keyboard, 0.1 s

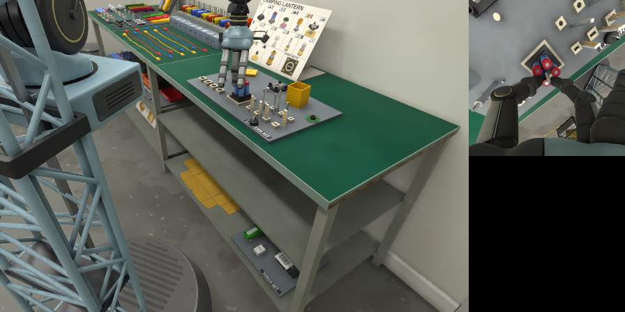R 19 399 990, 0 99 -14, -18 -13 -97, 12, tips 0 -19 175, 30 126 155, 0 16 177, -30 126 155. Camera 1288, 1 60 80, 100 -2 0

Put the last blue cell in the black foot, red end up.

> x12
